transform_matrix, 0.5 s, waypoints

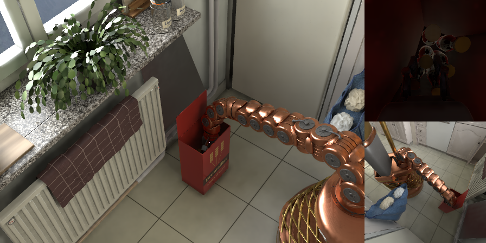R 545 -442 171, 10 28 -96, 93 -36 0, 40. Camera 643 771 1930, 1 -64 -77, -100 5 -5
matrix: 0.344 0.933 0.101 0.545 0.892 -0.359 0.275 -0.442 0.293 -0.005 -0.956 0.171; gripper: 0.040

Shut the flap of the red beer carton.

matrix: 0.344 0.934 0.102 0.544 0.892 -0.358 0.276 -0.442 0.294 -0.004 -0.956 0.186
